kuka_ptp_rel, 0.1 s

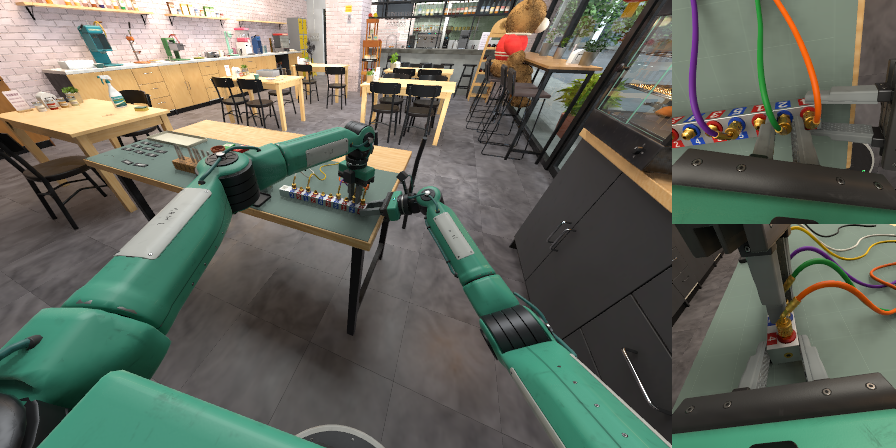R joints 57 4 -36 57 -91 65 -61, 768 89 20, 12 92 -38, 99 -13 0, 35. L joints 93 14 -92 50 -87 91 9, 778 131 50, 0 0 -100, -45 -89 0, 18. Torso joints 475. Camera 139 23 473, 74 20 -64, 26 -97 0

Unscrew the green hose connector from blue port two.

R: GRIP(24.4)
L: PTP_REL {A1 -0.02, A2 0.02, A3 0.05, A4 0.17, A5 -0.26, A6 -0.10, A7 -7.98}
L: GRIP(10.0)
